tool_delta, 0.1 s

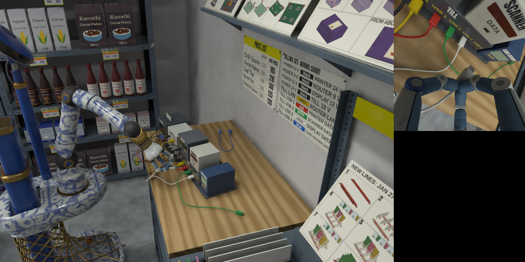R -146 826 1215, 59 81 -1, 39 -29 -87, 1, tips 0 -9 133, 6 3 130, -7 6 133. Base. Camera 1790, -1 46 89, 100 2 0

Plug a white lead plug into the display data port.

R516478498508508485499t500509493i491495493m512491489 B500500500
